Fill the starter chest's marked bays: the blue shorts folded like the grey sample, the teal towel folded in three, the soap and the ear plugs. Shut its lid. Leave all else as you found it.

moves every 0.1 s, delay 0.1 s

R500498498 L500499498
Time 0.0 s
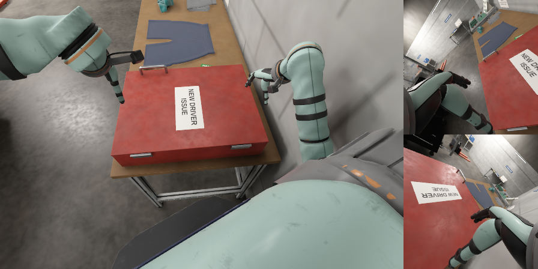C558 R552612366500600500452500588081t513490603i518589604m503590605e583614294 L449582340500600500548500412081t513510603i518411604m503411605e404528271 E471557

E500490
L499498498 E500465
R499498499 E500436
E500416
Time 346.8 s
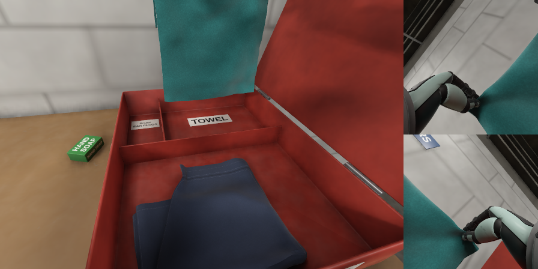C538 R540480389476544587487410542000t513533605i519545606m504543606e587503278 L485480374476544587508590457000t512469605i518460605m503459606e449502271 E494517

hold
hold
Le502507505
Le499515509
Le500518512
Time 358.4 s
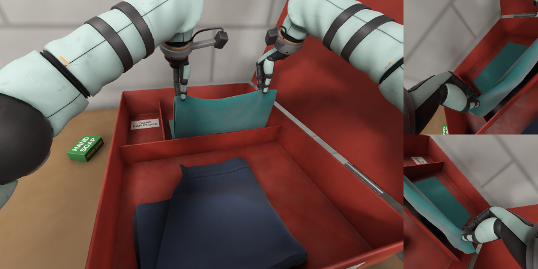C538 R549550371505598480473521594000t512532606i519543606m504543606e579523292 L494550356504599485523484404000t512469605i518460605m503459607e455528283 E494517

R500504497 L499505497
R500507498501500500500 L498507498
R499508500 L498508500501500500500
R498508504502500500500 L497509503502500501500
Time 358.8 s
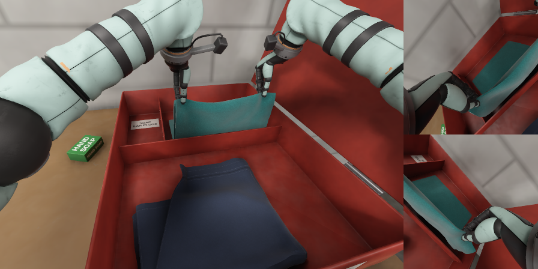C538 R549553371505598481473520594000t512532606i519543606m504543606e581525292 L494553356504599485523485404000t512469605i518460605m503459607e453530284 E494517

R497508507503500501500 L496508507503500501500
R497508508504500501500 L496508508503500500500
R497508507504500501500 L496509507503500501500
R497508507504500501500 L496509506504500501500
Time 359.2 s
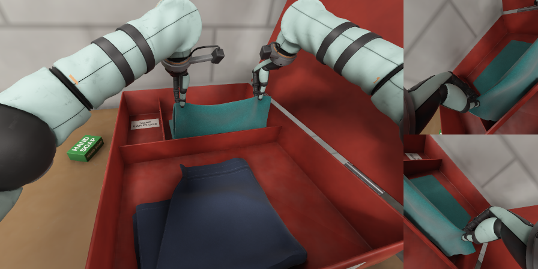C538 R548558375504599486472515595000t512532606i519543606m504543606e580528293 L493558360503599489523489403000t512469605i518460605m503459607e454532284 E494517

R497508507504500501500 L497508506505500501500
R497508506504500501500 L497508507504500501500
R497509506504500501500 L496509507504500501500
R497509507505500501500 L497509506504500501500
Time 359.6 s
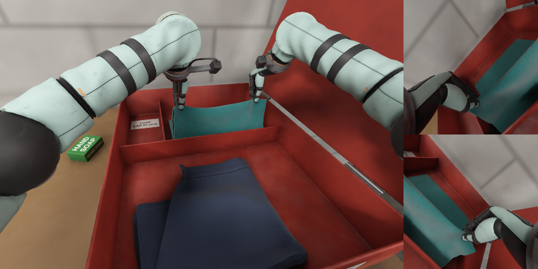C538 R546562380502600491472509596000t512532606i519543606m504543606e580531294 L491562365501600496523496403000t512469605i518460605m503459607e453535285 E494517

R497508507505500501500 L496508506504500501500
R497508506504500501500 L496508507505500501500
R497508506504500501500 L496508507505500501500
R497508507505500501500 L497508506504500501500
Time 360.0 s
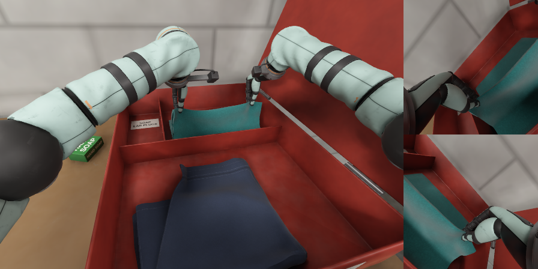C538 R545567384500600498472502596000t512532606i519543606m504543606e579534295 L490566369499600502523502403000t512469605i518460605m503459607e452538285 E494517

R497508507505500501500 L497508506504500501500
R497507505504500501500 L497507506504500500500
R497505504503500501500 L497506504504500500500
R498503502503500500500 L497504502
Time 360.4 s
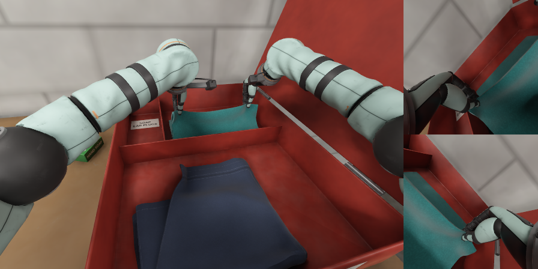C538 R544570388499600503472497596000t512532606i519543606m504543606e578537295 L489570373498600508523508403000t512469605i518460605m503459607e452540285 E494517

R498502500502500500500 L497502501502500500500
R499500499
L499499498
hold
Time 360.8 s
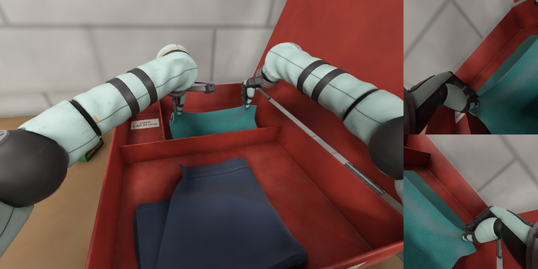C538 R544572389499600505472495596000t512532606i519543606m504543606e578537295 L489571374498600509523510403000t512469605i518460605m503459607e452541285 E494517

hold
hold
hold
R500498497
hold
R500498497
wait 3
Le503492499
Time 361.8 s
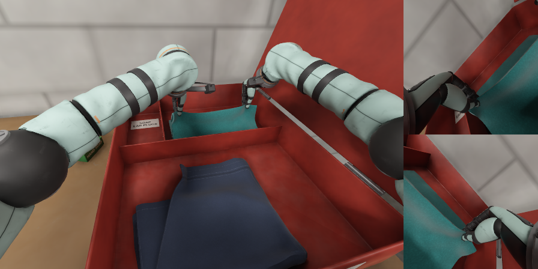C538 R544572389499600505472495596000t512533606i519544606m504543606e578537295 L489571374498600509523510403000t512469605i518460605m503459607e452541285 E494517

Le502486498
Le504486498
L499498497500500500500e506487498
Le507487497
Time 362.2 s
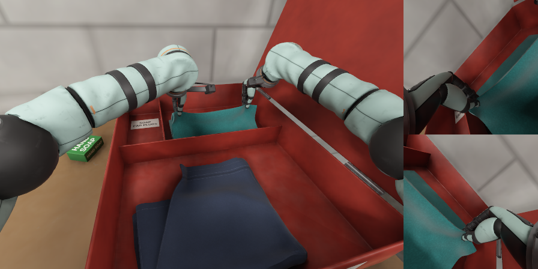C538 R544571389499600505472495596000t512533606i519544606m504543606e578537295 L489571374497600510523510403000t512469605i518460605m503459607e452534284 E494517

Le508489497
hold
hold
hold
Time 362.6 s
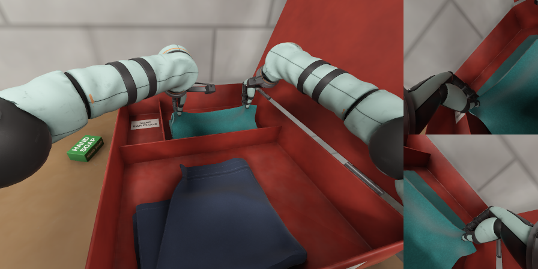C538 R544572389499600505472495596000t512533606i519544606m504543606e578537295 L489571374498600509523510403000t512469605i518460605m503459607e453530283 E494517

hold
Re495498500
Re494493500
Re493490499
Re491489499
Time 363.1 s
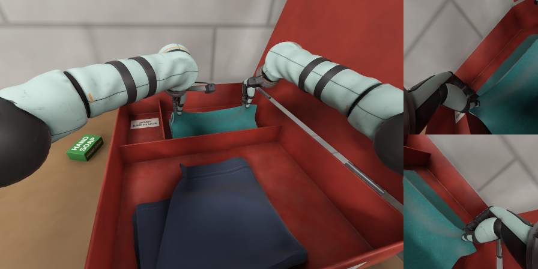C538 R544571388499600505472495596000t512533606i519544606m504543606e578533295 L489571373498600509523510403000t512469605i518460605m503459607e453530283 E494517

Re490490499
Re489491499
Re489494500
R499498497e489495500
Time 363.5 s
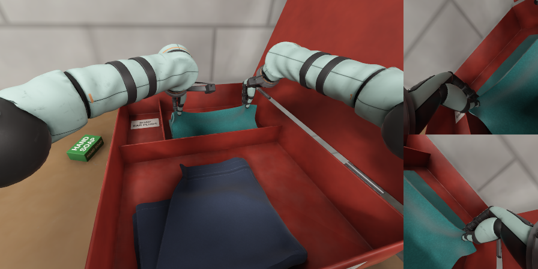C538 R544571389499600505472495596000t512533606i519544606m504543606e576527294 L489571373498600509523510403000t512469605i518460605m503459607e453530283 E494517

hold
hold
hold
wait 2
R499501500502500501500 L498501501502500501500
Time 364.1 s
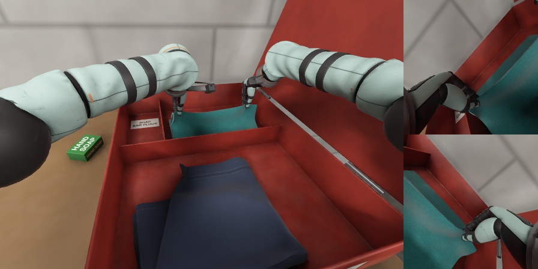C538 R544571388499600505472495596000t512533606i519544606m504543606e575526293 L489571373498600509523510403000t512469605i518460605m503459607e453530283 E494517

R498505504505500501500 L497505505505500501500
R497509508507500502500 L496509508507500501500
R496510510509500502500 L495510510509500502500
R496510511510500502500 L495510511510500503500
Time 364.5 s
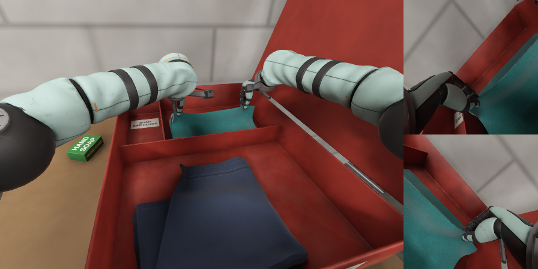C538 R543575393496599514472485595000t512533606i519544606m504543606e575529294 L488575378495598519523520405000t512469605i518460605m503459607e453533284 E494517

R496509511511500503500 L496509511511500503500
R496507510511500503500 L496508510511500503500e507510500
R496506508511500503500 L496506509511500503500
R496504507512500503500 L496504509511500503500
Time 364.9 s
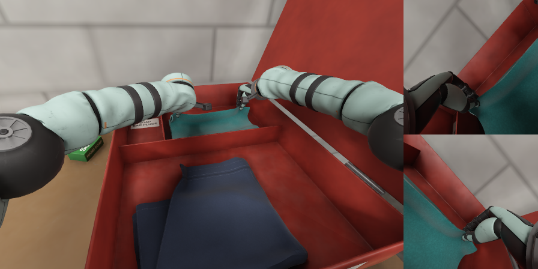C538 R541579399492595530473469591000t512533605i519544606m504543606e575533295 L486579384490593534521536409000t512469605i518461605m503459607e455536284 E494517

R496504507511500503500 L496504508511500502500
R496503508511500503500 L496503508511500502500
R497502508511501503500 L496503508511500503500
R497502507510501502500 L496502508510500503500
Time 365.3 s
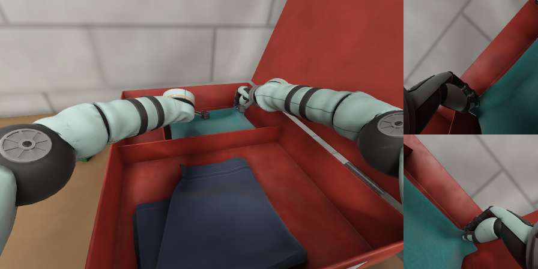C538 R540581405487588545475453585000t512533605i519544606m504543606e573537296 L485581390487586549520550416000t512469605i518461605m503459607e457540285 E494517

R497501505509500502500 L496501506509500502500
R497500502507500502500 L497500503507500501500
R497498500505500501500 L498500501504500501500
R497498497 L498499499502500501500
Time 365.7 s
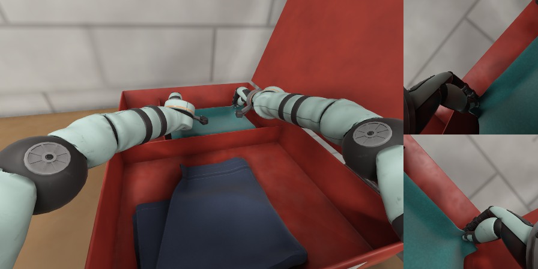C538 R539582408485583554477444580000t512533605i519544606m504543606e569540297 L484582393485581557518559421000t512469605i518461604m503459607e459544285 E494517

L499498498
L499497497501500500500
hold
R499498495
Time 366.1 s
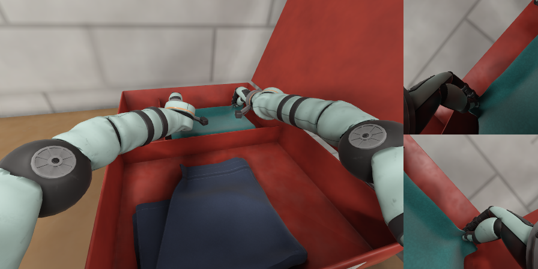C538 R539582409485583554477444579000t512533605i519544606m504543606e569541297 L484582393484580558518560422000t512469605i518461604m503459607e459544285 E494517

hold
hold
hold
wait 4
R499497495t506540475i495472483m500487491 L498497496t506462477i496523485m502515490
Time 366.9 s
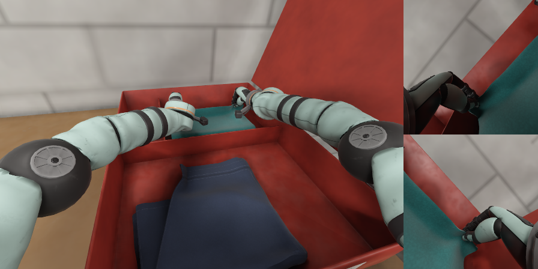C538 R539582409485583554477444579000t512533605i519544606m504543606e569541297 L484582393484580558518560422000t512469605i518461604m503459607e459544285 E494517

Rt503523488i498487494m500498496 Lt503478489i499509494m501503495
R499496495t501496498i499509500m499513499 L499496497t501502499i500487501m500486499
Rt500482499i499518500m499515499 Lt501515500i501479501m500483499
R499496495t500480500i496521500m499518500 L499496497t502518501i503478500m501484499
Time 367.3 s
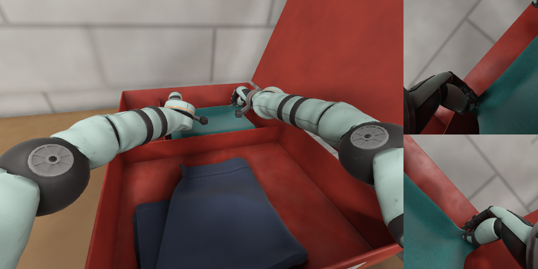C538 R539582409485583554477444580009t513530604i520550606m504553605e570541297 L484581393484580558518560422010t512471604i516450605m503448605e459544285 E494517

R499495495t500483500i498515498m500511500 Lm501487500
Rt500494500i498506499m500505500 L498496497t500506500i500494500m500494500
R498496495i499501500 L498496498i499500500
R498496495 Li500502500
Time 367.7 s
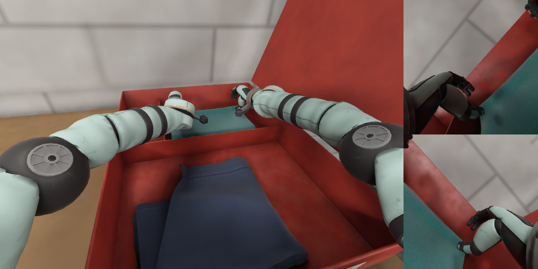C538 R539581409485583554477444580037t513515604i518564605m503564605e570542297 L484580394485580558518560422036t513485604i517435605m503437605e459543285 E494517

R499496495i500499500 L499496497
R499491494499500500500 L499490496499500500500
R498486493 L498484494498500499500
R498480491498500499500 L498478492496500499500
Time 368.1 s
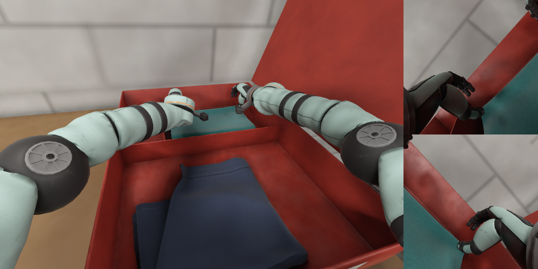C538 R539578409485583553477445580036t513515604i518563605m503564605e570540297 L483577393485581556518558421036t513485604i518437605m503437605e458541285 E494517

R497475490497500499500 L498475491495500499500
R497475488495500498500 L497474490493500498500
R496476487493500498500 L496475490491501498500
R495477485491499498500 L495478488490501498500e497486497
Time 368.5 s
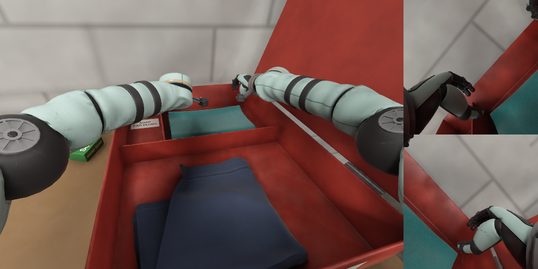C538 R538568406487588547476452584036t513515604i518563605m503564605e572533296 L483567390487587548519549415035t513485604i518437605m503437605e455533284 E494517

R494479483490499497500 L493479486489501497500
R494480482490499497500 L493480484489501497500
R493481482490499497500 L491481484489501498500
R492482482491500497500 L491482484489502498500
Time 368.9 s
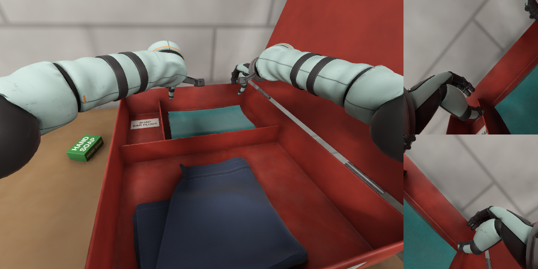C538 R536560399491594533472466590036t513515604i518563605m503564605e572527294 L480559384491594533519534408035t513485604i518437605m503437605e451526283 E494517

R491482481491500497500 L491483484489502497500
R491482480490499497500 L490483483489502497500
R490483480490498497500 L489484482489503498500
R487484479491498497500 L487485482490503498500
